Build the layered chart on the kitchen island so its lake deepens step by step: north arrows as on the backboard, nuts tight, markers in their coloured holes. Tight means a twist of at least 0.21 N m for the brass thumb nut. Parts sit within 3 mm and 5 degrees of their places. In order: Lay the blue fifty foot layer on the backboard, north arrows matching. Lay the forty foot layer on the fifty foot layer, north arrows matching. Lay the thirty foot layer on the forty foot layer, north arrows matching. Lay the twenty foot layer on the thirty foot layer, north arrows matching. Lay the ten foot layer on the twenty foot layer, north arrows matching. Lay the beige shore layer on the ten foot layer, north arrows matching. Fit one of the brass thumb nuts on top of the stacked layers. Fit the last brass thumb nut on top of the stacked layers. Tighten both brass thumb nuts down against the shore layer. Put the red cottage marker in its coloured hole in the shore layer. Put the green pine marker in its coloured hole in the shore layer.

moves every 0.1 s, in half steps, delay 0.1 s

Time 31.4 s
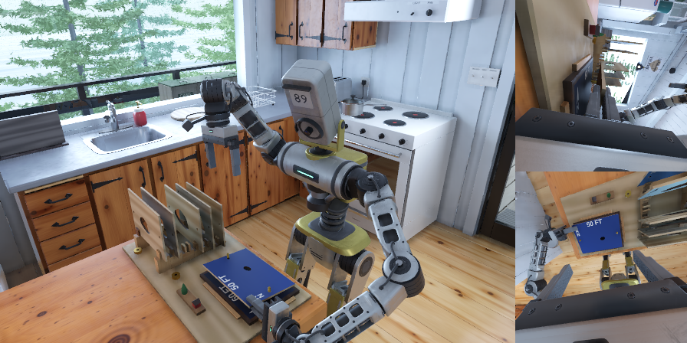C525 R471610480506599488437514576110e473577556 L485690441436503577509401511006e580656423

hold
hold
hold
L500500500505498497535
L500500500509498491500e496494498
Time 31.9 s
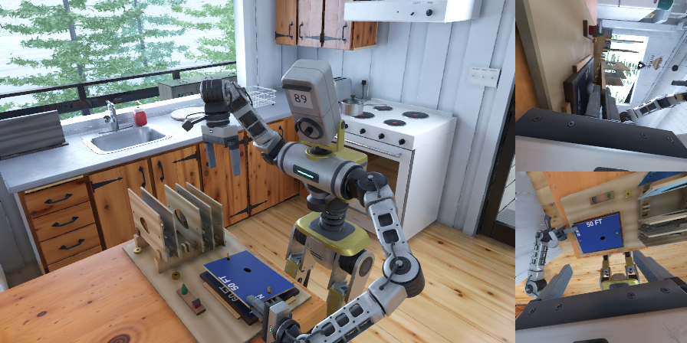C525 R471610480506599488437514576110e473577556 L485690441436503576510401512006e580656423

L499498498512500489500
L499498498513500491500
L500500500511500492500
L502500499511500492500
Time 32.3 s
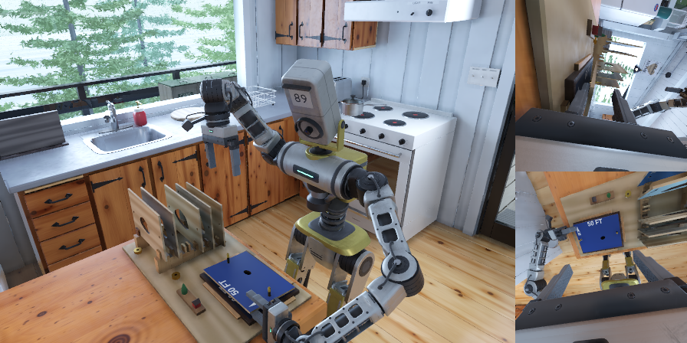C525 R471610480506599488437514576110e473576556 L485690440435501576503400504041e580655423

L509500491
L515500482
L520500476
L522500475
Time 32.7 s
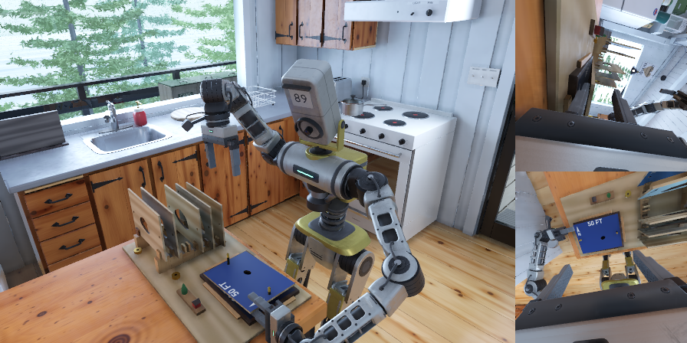C525 R471610480506599488437514576110e473576556 L487690438435500576500400500041e580655423

L522500475
L518500477
L511500488
hold
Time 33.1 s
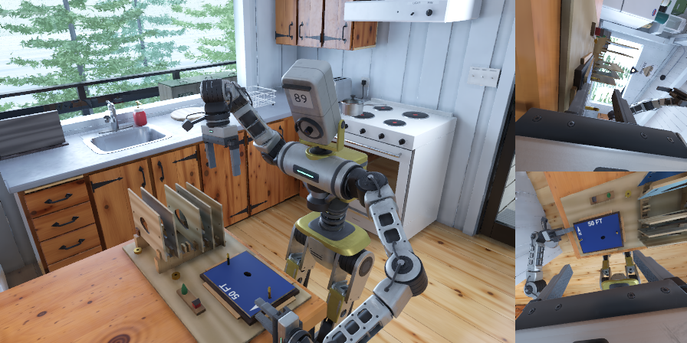C525 R471610480506599488437514576110e473576556 L492690433435500576500400500041e582655423

hold
L500474500491500509491
L500446503482500520500
L498424518471500535500
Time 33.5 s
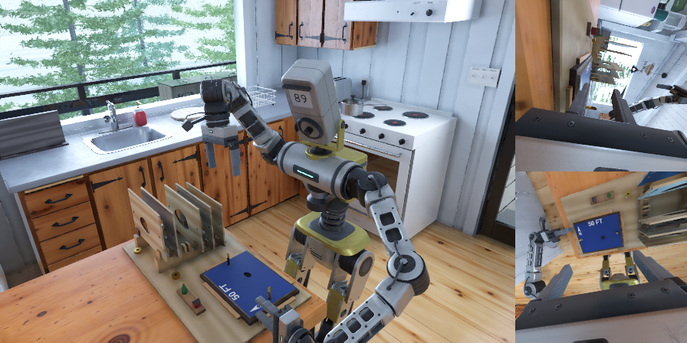C525 R471610480506599488437514576110e473576556 L492686433435500576505400505031e583654423

L493416539463500545500e537466496
L490424563459500550500
L488440584458502551500
L484450596457502550500
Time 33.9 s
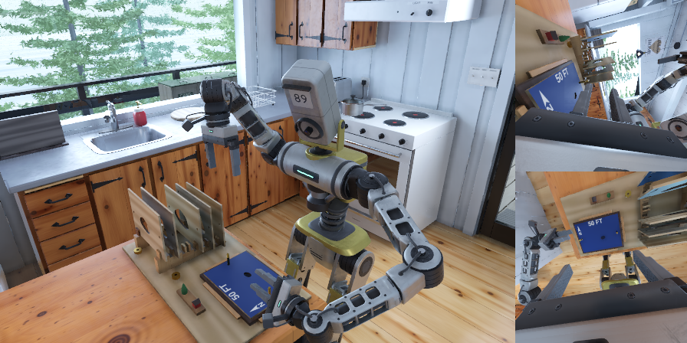C525 R471610480506599488437514576110e473576556 L490669443435500576538413531032e590648422

L480456601458500549500
L473468609461500549500
L468480615463502545500
L464494616467502540500e454516498
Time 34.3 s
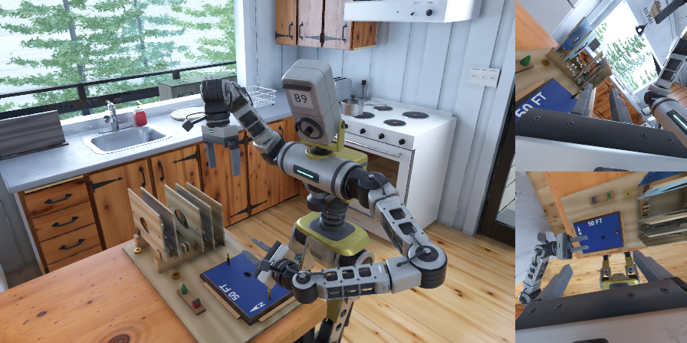C525 R471610480506599488437514576110e473576556 L485661467436500577565446554032e592648422

L458502615470500538500e444526500
L458508615471500535500e431536506
L457508613472500534500e425540511
L455508607475500530500e417530514
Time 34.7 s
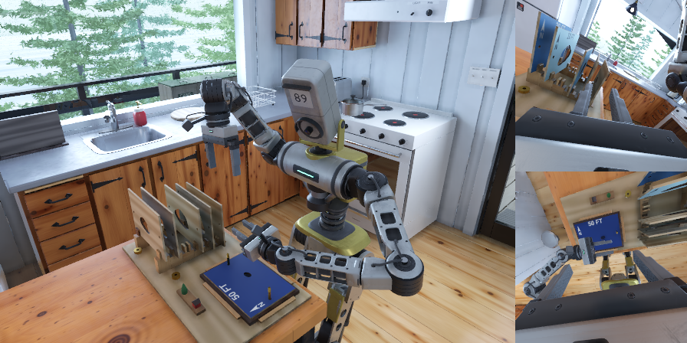C525 R471610480506599488437513576110e473576556 L476661492437500577576480562032e580654423

L455508597478500525500
L461506576487500516500
L467504550
L480502524
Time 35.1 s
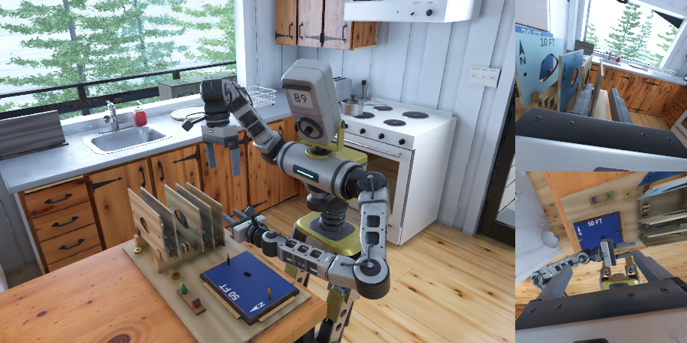C525 R471610480506599488437514576110e473576556 L467663511437500577577500563032e563660427

L493500507
hold
hold
L491502511
L480502521
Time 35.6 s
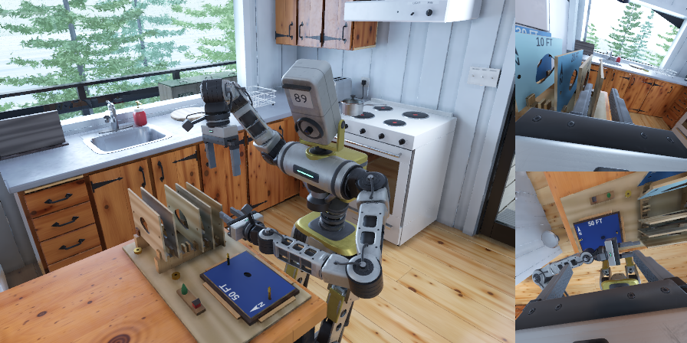C525 R471610480506599488437514576110e473576556 L465663513436500577577500564032e559660428

L475500530
L472500534
L474502533
L478502525
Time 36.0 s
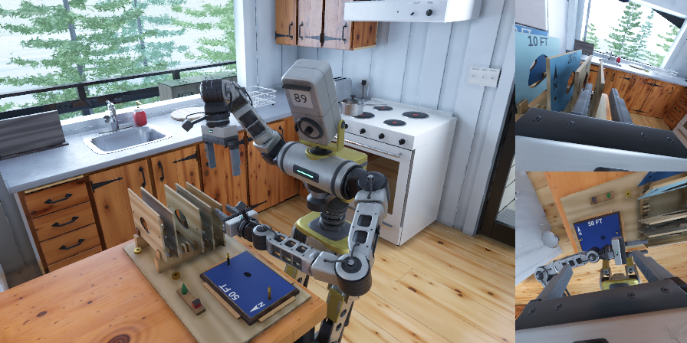C525 R471610480506599488437514576110e473576556 L460663519437500577577500563032e551661431

L488500514
hold
hold
L500500500500500500468
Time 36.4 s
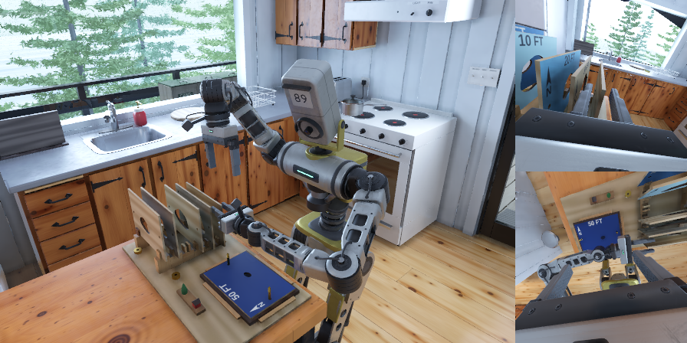C525 R471610480506599488437514576110e473576556 L457663522437500577577500563032e547661433

L500500500
hold
hold
hold
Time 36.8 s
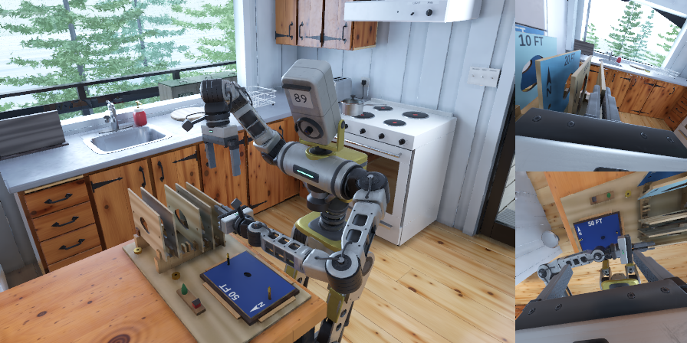C525 R471610480506599488437514576110e473576556 L457663522436500577577500564006e547661433

hold
L500478500
L500454500
L500436500500500500500
L501430502
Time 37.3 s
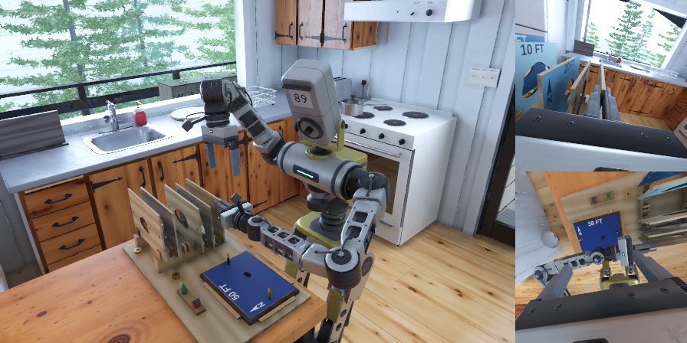C525 R471610480506599488437514576110e473576556 L457657522436501577577500564006e546656432

L500432500
L500446500
L500470500
L500490500
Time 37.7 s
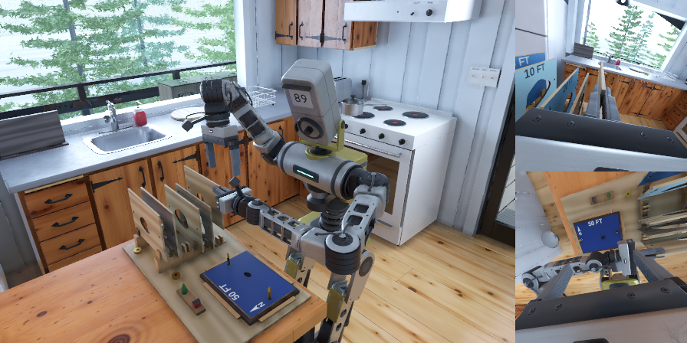C525 R471610480506599488437514576110e473576556 L457644522436501577577500564006e545644430

L500498500
hold
L505498497
L522498475501500502500
L542496449
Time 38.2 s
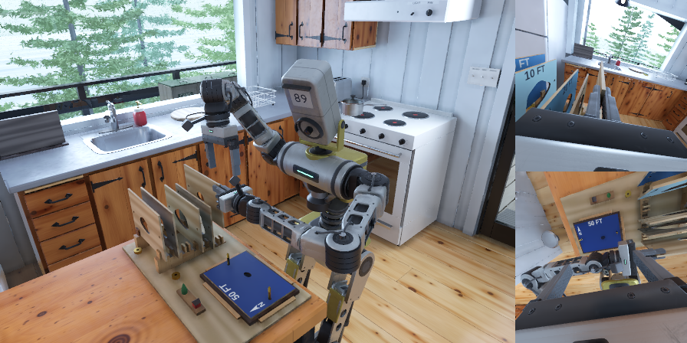C525 R471610480506599488437514576110e473576556 L458643522436501577577500564006e545643430

L562494425
L573494412
L577494407501500502500e623498473
L577494407e625496484
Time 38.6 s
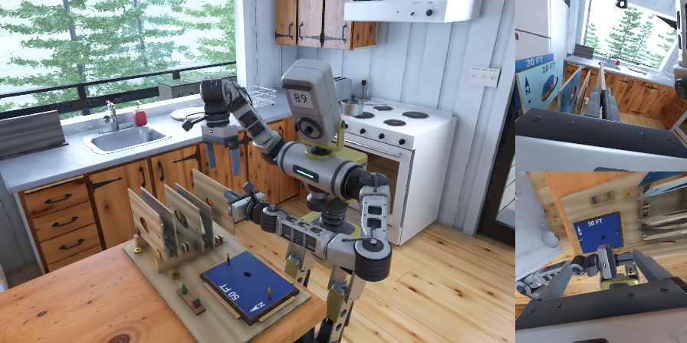C525 R471610480506599488437514576110e473576556 L470643507436500577577500564006e564643423

L578494409
L577496407
L572496404505500497500
L563500405510500490500
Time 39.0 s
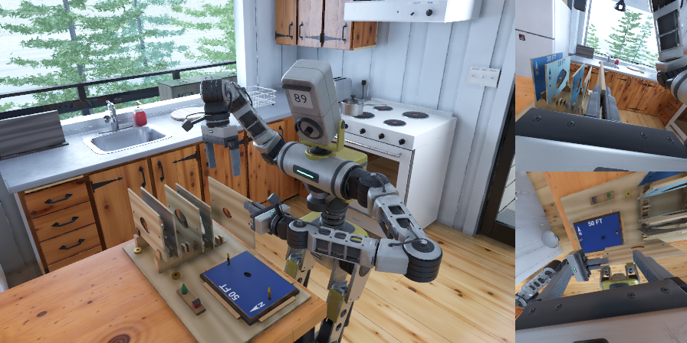C525 R471610480507599488437514576110e473576556 L487642487436500577577500564006e590642421

L538510410521500478500
L512518419530500467500
L490524429536500460500
L481526438536500458500e478498493
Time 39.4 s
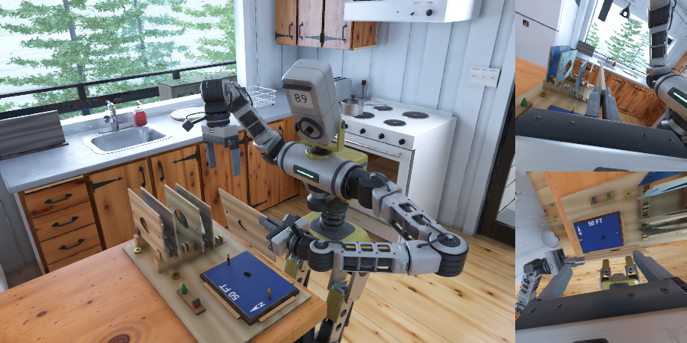C525 R471610480506599488437514576110e473576556 L496644468436500577575479562006e603642424

L479530446536500458500e475496493
L480532450535498459500
L482538454533498460500
L483542458533500460500
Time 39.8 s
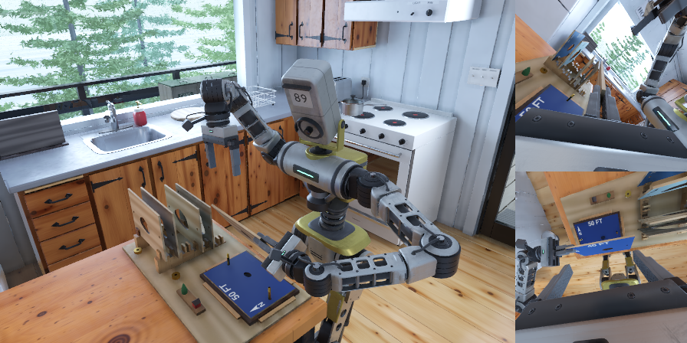C525 R471610480506599488437514576110e473576556 L492650455436500577562441551006e598641423

L485546464534500462500
L487550468533498463500
L488556472531498461500
L488558476533500463500
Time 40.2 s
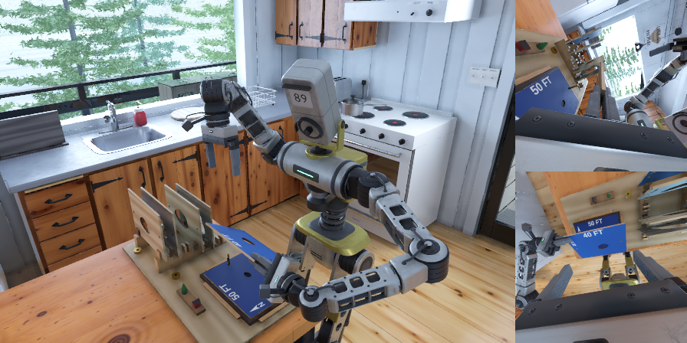C525 R471610480506599488437514576110e473576556 L489661447436500577540415533006e592644422

L488562476533500463500
L491562477531500464500e464510498
L493556483525500470500e468512500
L495548489517500479500
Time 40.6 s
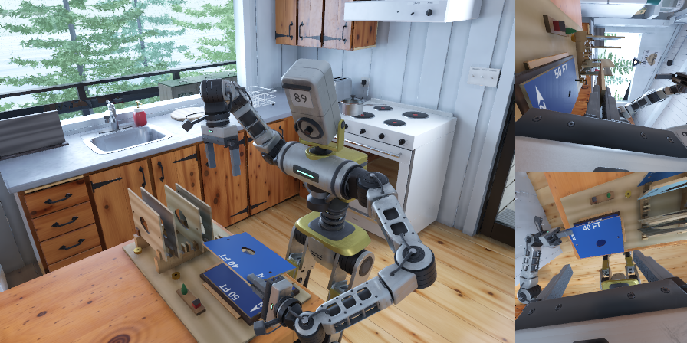C525 R471610480506599488437514576110e473576556 L486674442436499577514401510006e585647421

L498542497512500486500
L499536498509500491500
L498520501504500495500
hold
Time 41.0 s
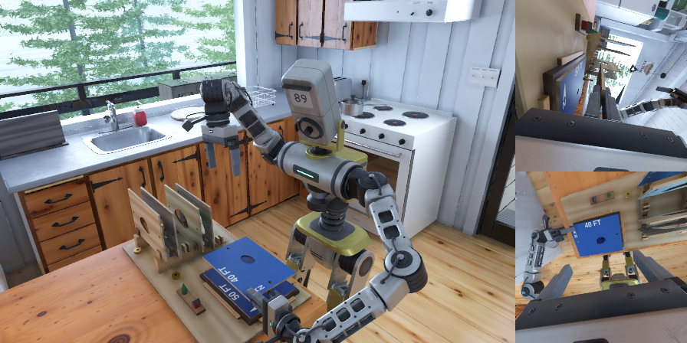C525 R471610480506599488437514576110e473576556 L486684440436499577501400500006e580651422

hold
hold
hold
L500498500503500500500
hold
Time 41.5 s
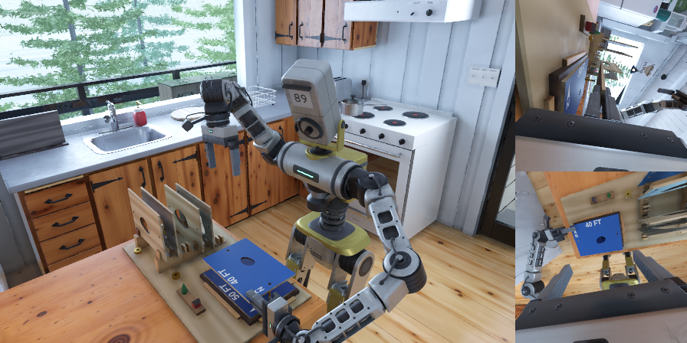C525 R471610480506599488437514576110e473576556 L485685440436500577500400501006e580651422

hold
L500504500
L499510498500498500500
L499512498
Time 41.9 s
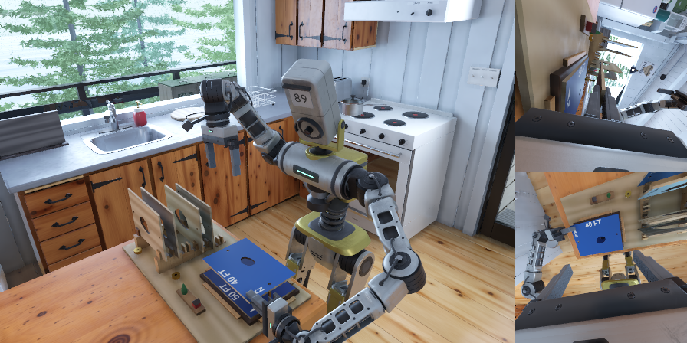C525 R471610480506599488437514576110e473576556 L486685440436500577500400500006e580652422

L500510500
L500510500
L500508500
L500504500
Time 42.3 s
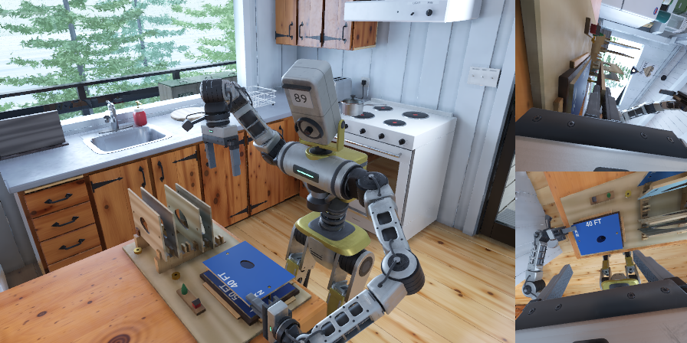C525 R471610480506599488437514576110e473576556 L485688440436500577500400500006e579653422

hold
hold
L500504500496500505500
L501508502491500509500
L500508503488500511500
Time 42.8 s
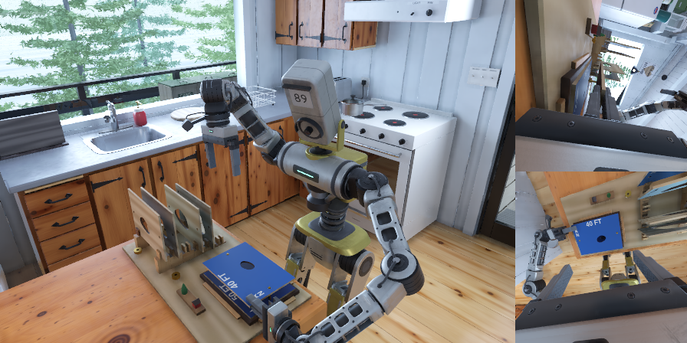C525 R471610480506599488437514576110e473576556 L485688440436500577502400502006e579654422

L500508503488500511500
hold
L500500500500500503500
L500498500
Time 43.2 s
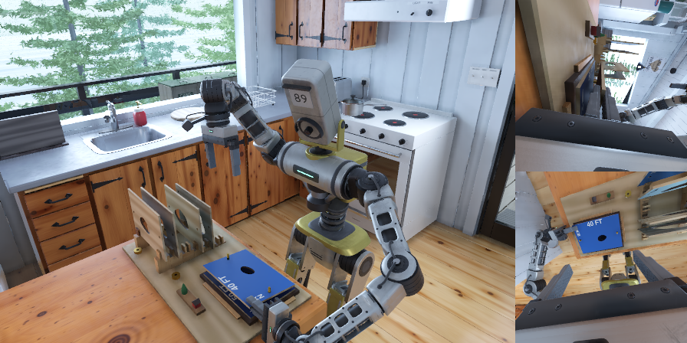C525 R471610480506599488437514576110e473576556 L485690440436503577508401510006e579654423

hold
L500500500502500499531
L500500500507500495500
L500498500511500492500
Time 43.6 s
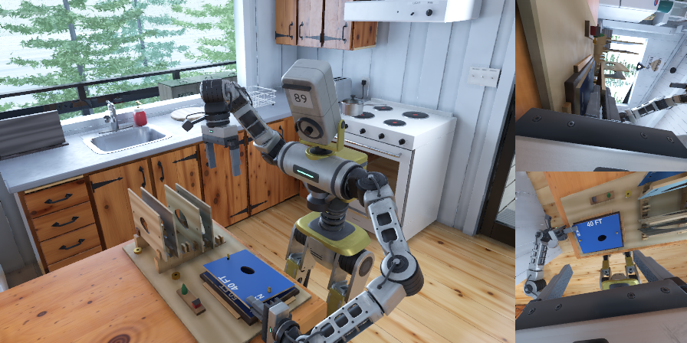C525 R471610480506599488437514576110e473576556 L485690440436503577508401510006e579654423

L500498500514500488500
L500500497512500489500
L508500490508500494500
L516500481
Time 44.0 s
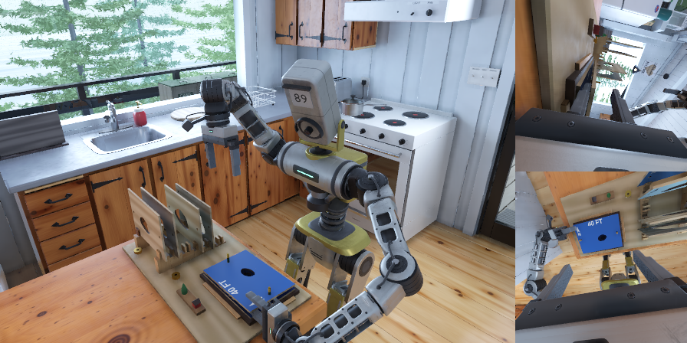C525 R471610480506599488437514576110e473576556 L485690440436501577501400502037e579655423

L520498476
L521500473
L521500473
L520500479
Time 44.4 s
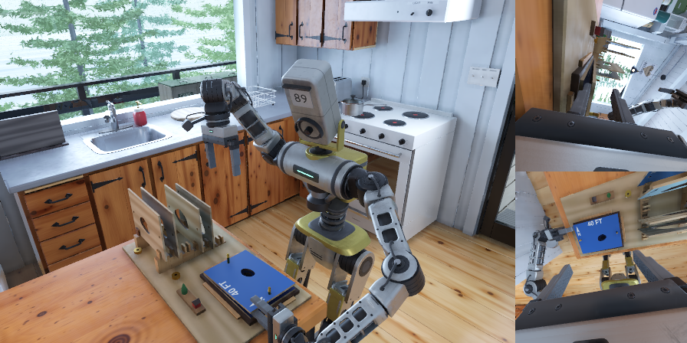C525 R471610480506599488437514576110e473576556 L489690435436500577500400500037e580655423

L512500489
hold
hold
L499474498491500509495e507482495
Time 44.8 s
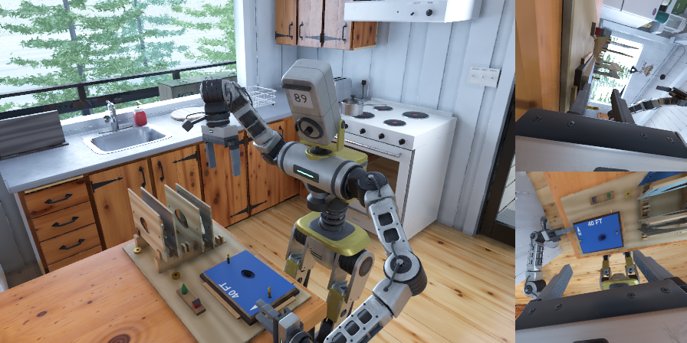C525 R471610480506599488437514576110e473576556 L492690433436500577500400500037e581655423

L496446501482500520500e518470495
L484424509471500535500e518470495
L468416517463500545500e507474495
L445424526459500550500
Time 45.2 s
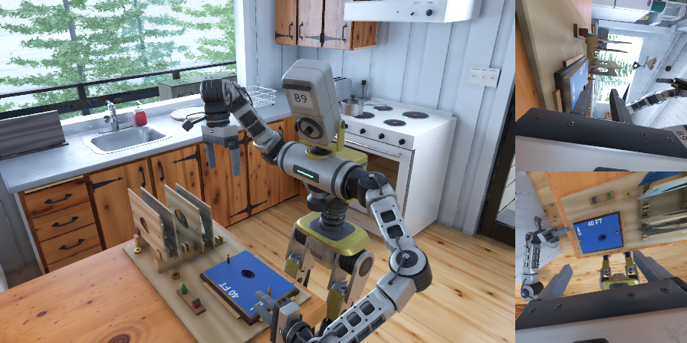C525 R471610480506599488437514576110e473576556 L490680433436500577515402513032e584650422

L426440534458500551500
L415450542458500551500
L410452546459500550500
L406456551460500547500
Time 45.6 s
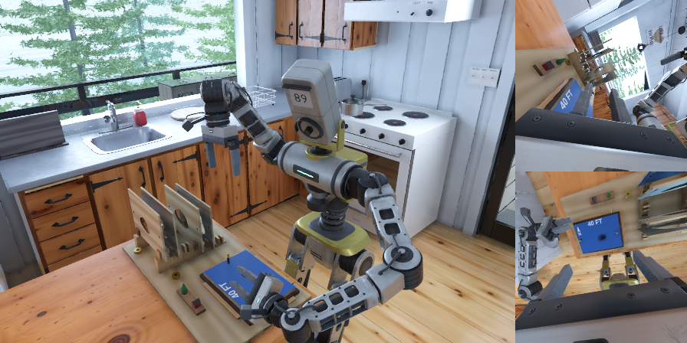C525 R471610480506599488437514576110e473576556 L475666440436500577550424541032e577648421

L402462559462500544500e421498513
L401468564467500540500e416498520
L402472569470498538500e415500525
L402476569471498535500
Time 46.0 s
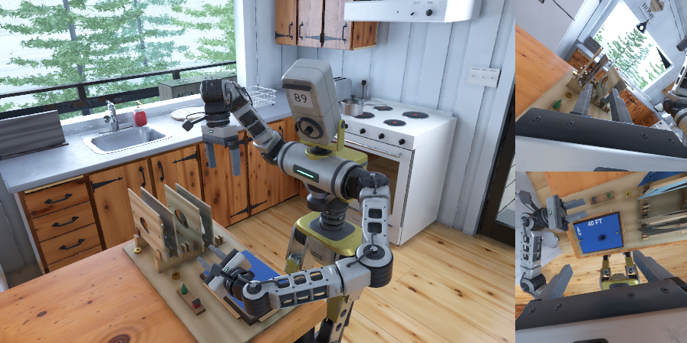C525 R471610480506599488437514576110e473576556 L454657453437500577570459558032e559648424

L403478567472498534500
L408480567475500530500
L416484566478500525500
L437490556487498516500
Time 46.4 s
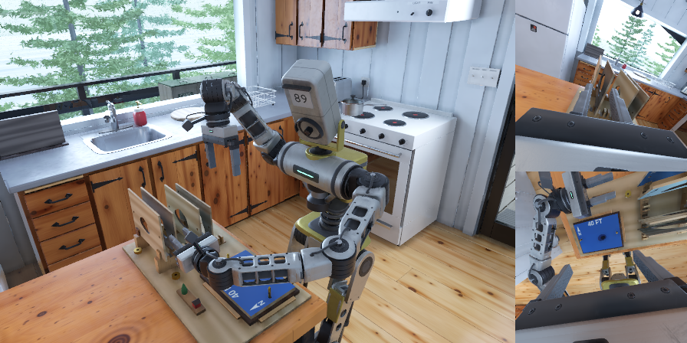C525 R471610480506599488437514576110e473576556 L433652468437500577577491563032e540648434

L457496543
L479500522
hold
hold
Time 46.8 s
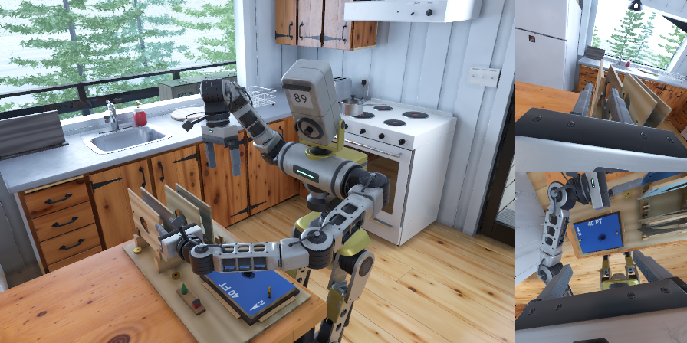C525 R471610480506599488437514576110e473576556 L423650478436500577577500564032e530648441

hold
L491500511
L482500523
L474500533
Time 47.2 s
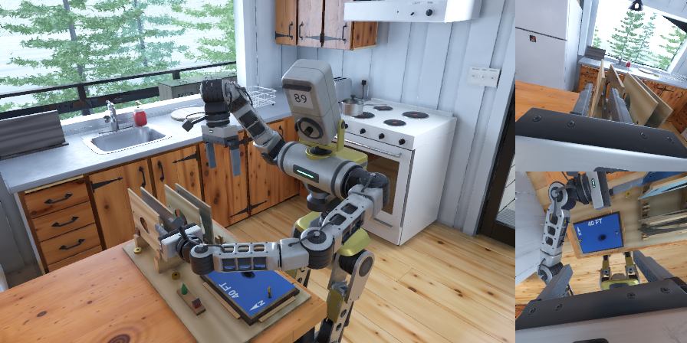C525 R471610480506599488437514576110e473576556 L422650478436500577577500564032e530648442

L472500534
L475500530
L478500525
L488500514
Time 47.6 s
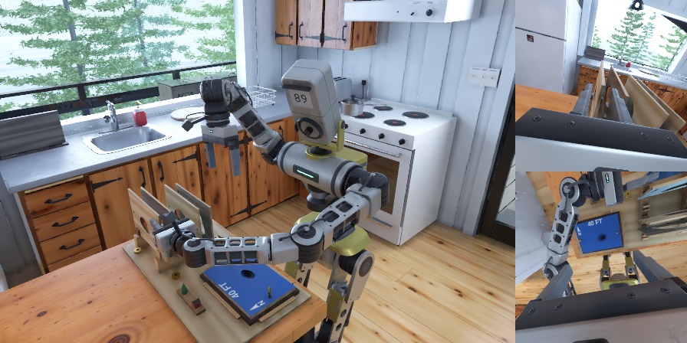C525 R471610480506599488437514576110e473576556 L417650485436500577577500564032e524648448

L496500505
hold
L500500500500502500468
hold
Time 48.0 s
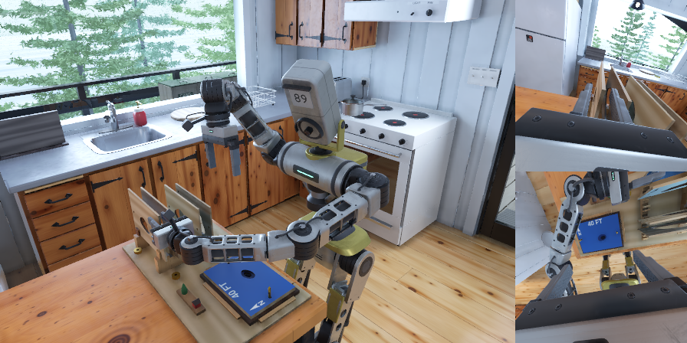C525 R471610480506599488437514576110e473576556 L415650487436500577577500564032e522648450

hold
hold
hold
L501500502500500500500
hold
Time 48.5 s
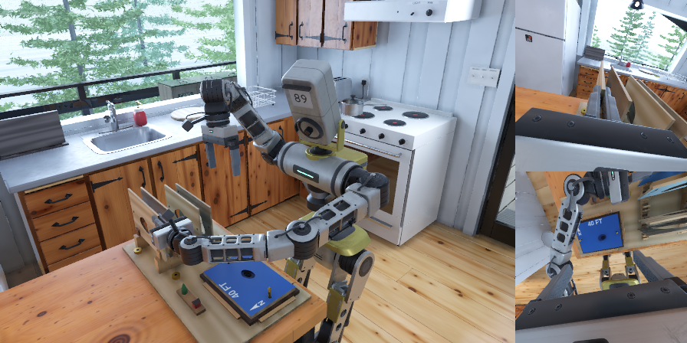C525 R471610480506599488437514576110e473576556 L415650487436500577577500564006e522648450

L500500500
hold
L500498500
L500482500
